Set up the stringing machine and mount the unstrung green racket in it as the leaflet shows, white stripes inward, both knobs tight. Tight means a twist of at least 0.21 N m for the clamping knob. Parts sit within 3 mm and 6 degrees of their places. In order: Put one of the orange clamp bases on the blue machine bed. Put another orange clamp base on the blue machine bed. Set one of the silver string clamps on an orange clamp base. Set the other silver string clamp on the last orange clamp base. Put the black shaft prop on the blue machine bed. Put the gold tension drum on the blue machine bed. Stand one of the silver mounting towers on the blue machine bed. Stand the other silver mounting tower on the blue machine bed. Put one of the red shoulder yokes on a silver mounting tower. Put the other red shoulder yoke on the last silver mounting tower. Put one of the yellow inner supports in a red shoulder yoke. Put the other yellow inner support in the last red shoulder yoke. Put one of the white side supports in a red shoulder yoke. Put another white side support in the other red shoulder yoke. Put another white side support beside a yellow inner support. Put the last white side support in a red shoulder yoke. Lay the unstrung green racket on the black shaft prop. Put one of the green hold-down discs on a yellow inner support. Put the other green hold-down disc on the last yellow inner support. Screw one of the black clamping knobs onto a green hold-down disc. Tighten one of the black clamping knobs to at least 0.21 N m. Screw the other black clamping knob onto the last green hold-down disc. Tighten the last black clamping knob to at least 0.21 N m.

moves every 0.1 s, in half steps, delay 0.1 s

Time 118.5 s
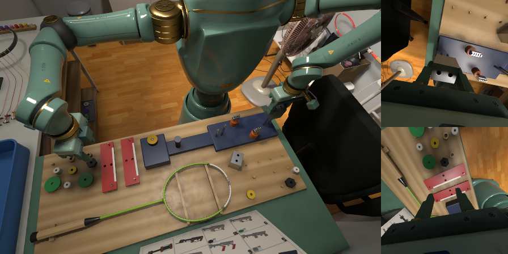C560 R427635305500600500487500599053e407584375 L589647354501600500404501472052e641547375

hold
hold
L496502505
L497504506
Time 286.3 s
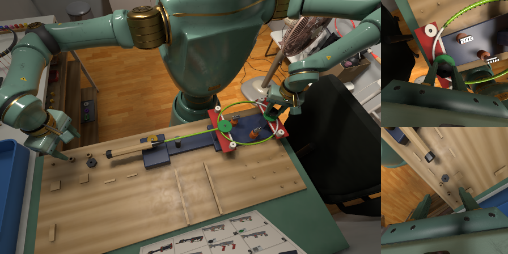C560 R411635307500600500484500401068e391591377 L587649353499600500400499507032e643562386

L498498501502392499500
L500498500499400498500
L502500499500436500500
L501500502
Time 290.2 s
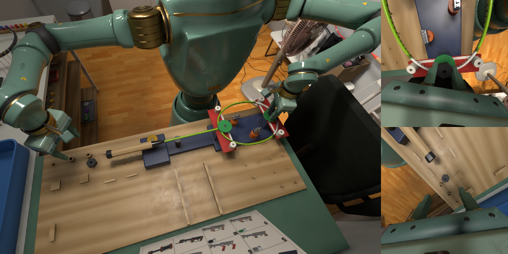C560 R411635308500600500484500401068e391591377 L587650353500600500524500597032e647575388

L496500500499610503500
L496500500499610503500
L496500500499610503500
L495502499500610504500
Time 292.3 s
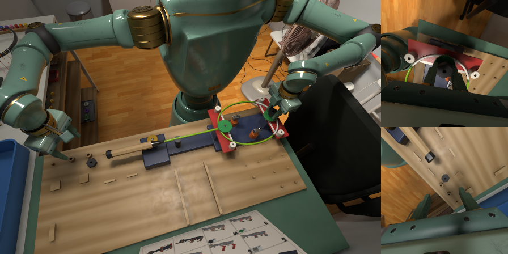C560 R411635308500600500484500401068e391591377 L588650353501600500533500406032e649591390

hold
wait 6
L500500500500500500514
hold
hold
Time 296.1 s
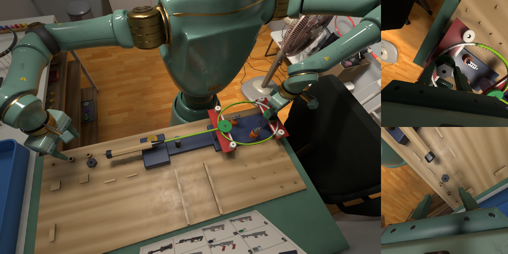C560 R411635307500600500484500401068e391591377 L587651353499600501429500430046e641559385

L500498500500482500460
L500500500500496500460
L500500500500500500490
L500500500498518501490
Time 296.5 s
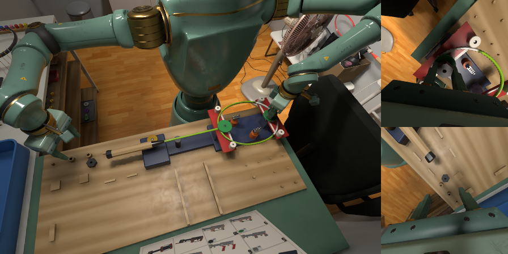C560 R411635308500600500484500401068e391591377 L587651353499600501435500424032e640558385

L499500498498564501490
L499500498498602501500
L499500498499618503500
L499500498499622503500
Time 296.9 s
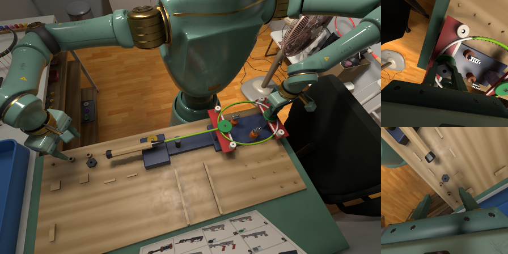C560 R411635308500600500484500401068e391591377 L587651353500600501403500474032e642563385

L497500499498622504500
L496500498498624504500
L496500498499624505500
L495500499500622504500
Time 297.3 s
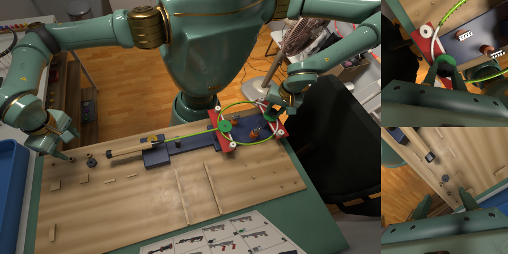C560 R411635308500600500484500401068e392591377 L587651353500600500419500558032e645568386

L495500499500622504500
L495500499500622504500
L495500499500624504500
L493500500500622504500
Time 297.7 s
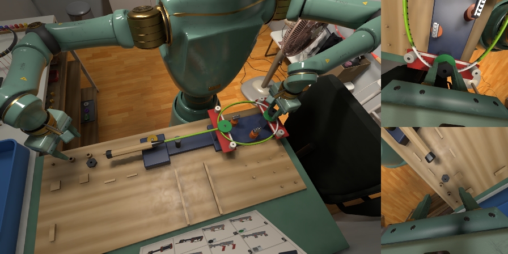C560 R411635308500600500484500401068e392591377 L588651353501600500492500600032e647574387

L494500501500622504500
L494500501500622504500
L494500501500622504500
L494500501500622504500
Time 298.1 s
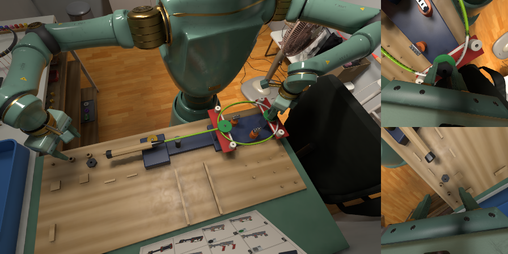C560 R411635307500600500484500401068e391591377 L588651353500600500571500570032e648580388

L494500501500624504500
L494500501500624504500
L494500501500622504500e502520503
L494500501500622504500
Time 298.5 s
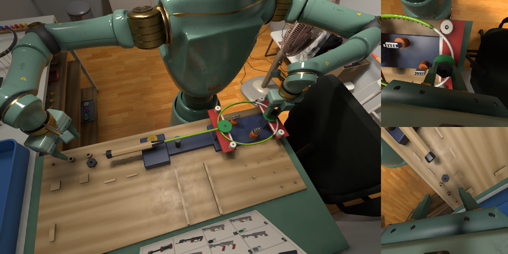C560 R411635307500600500484500401068e391591377 L587651353501600500600499491032e648584389

L494500501500622504500
L495500503500622504500
L495500503500622504500
L496500500502606503500
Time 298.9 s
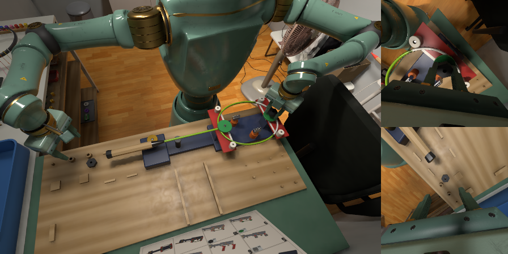C560 R411635307500600500484500401068e391591377 L587651353500600500557499418032e649589390

L496500500502560503500
L496498500502520503500
hold
hold
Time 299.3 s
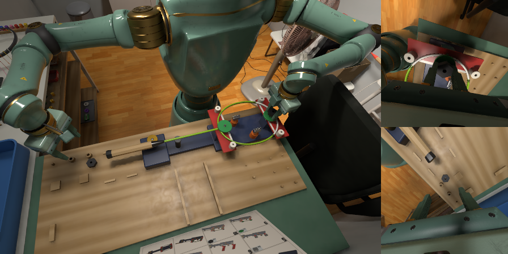C560 R411635308500600500484500401068e391591377 L587651353500600500533500406032e649591390

L500500500500500500500
hold
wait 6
L500500500500500500515
L500500500500500500514
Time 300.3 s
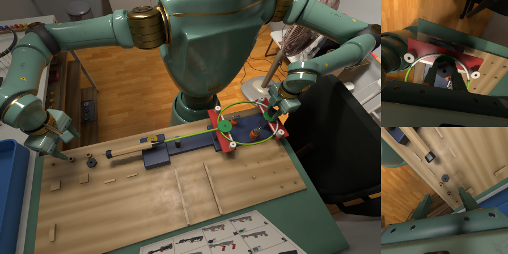C560 R411635308500600500484500401068e391591377 L587651353500600500533500406032e649591390

hold
hold
L499498503500496500500
L498498501501458502500
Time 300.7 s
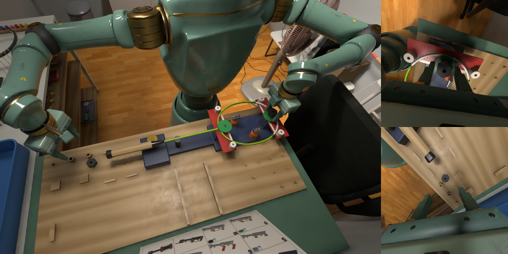C560 R411635307500600500484500401068e391591377 L587651353500600500533500406046e649591390

L497498502501414502500
L498500501503388501500
L498500501502384499500
L500498500502382499500
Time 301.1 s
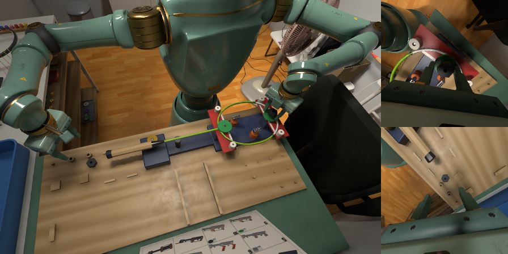C560 R411635307500600500484500401068e391591377 L587651353499600501582501442046e648587389

L500498500502382499500
L500500500502382499500
L500500500501382497500
L501498502501382497500
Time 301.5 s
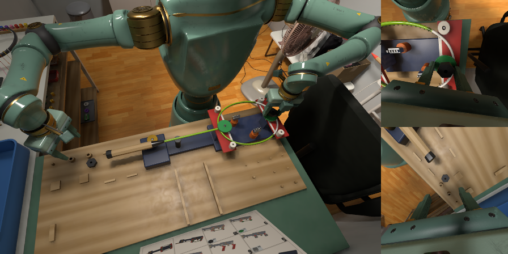C560 R411635307500600500484500401068e391591377 L587651353499600501597501523046e648582388

L501498502502382499500
L501500502502382499500
L500500500502382499500
L500498500502384499500
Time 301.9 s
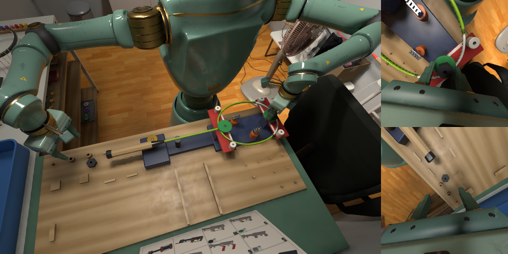C560 R411635307500600500484500401068e391591377 L587651353499600501546500589046e647577388

L500498500502384499500
L501498502501382497500
L501500502501382497500
L500500500502382499500
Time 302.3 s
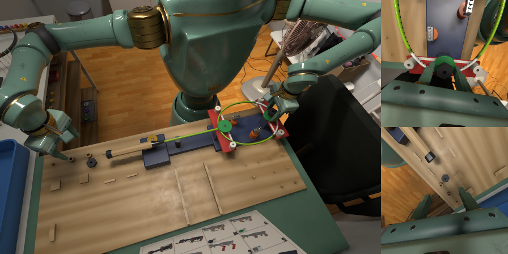C560 R411635307500600500484500401068e391591377 L587651353499600501464499593046e646572387

L500500500500382500500
L500498500500382500500
L499498503502384499500
L501498502502384499500
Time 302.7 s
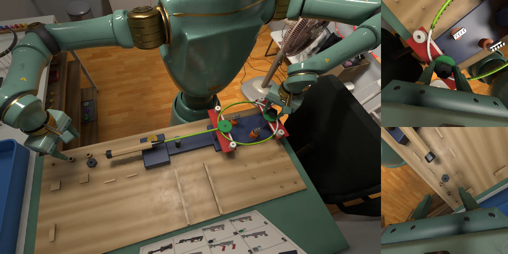C560 R411635307500600500484500401068e391591377 L587651353499600500406499535046e644567386

L500500500502382499500
L500500500502382499500
L501498502502386499500
L501498502500412500500
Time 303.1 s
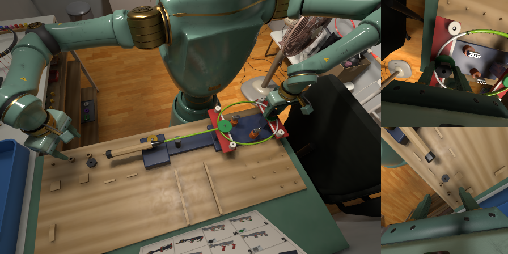C560 R411635307500600500484500401068e391591377 L587651353499600501412500453046e641561385

L501498502500442500460
L500500500500472500460
L500500500500490500467
hold
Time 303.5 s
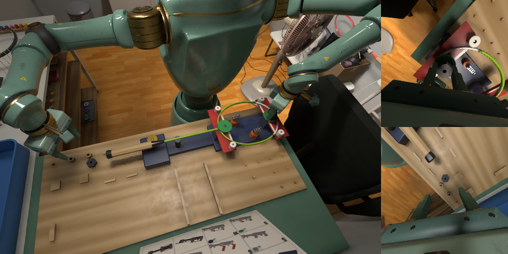C560 R411635308500600500484500401068e391591377 L587651353499600501435500424032e641559385

L500500500500506500500
L500500500500546500500
L499500498498590501500
L497500499498614501500
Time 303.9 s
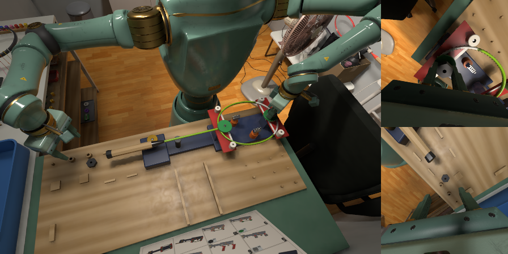C560 R411635307500600500484500401068e391591377 L587651353499600501421500439032e642561385

L497500499498622501500
L497500499499622503500
L497500499498622504500
L497500499498622504500
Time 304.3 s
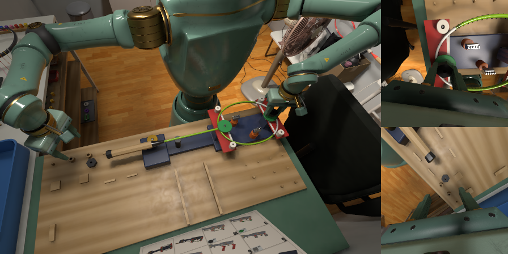C560 R411635307500600500484500401068e392591377 L587651353500600501402500521032e644567386

L496500498498622504500
L495500499500622504500
L495500499500622504500
L495500499500622504500
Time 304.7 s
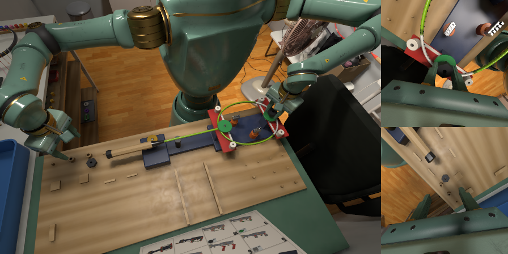C560 R411635308500600500484500401068e392591377 L587651353501600501453500588032e646572387

L496500500500622504500
L494500501500622504500
L494500501500622504500
L494500501500622504500
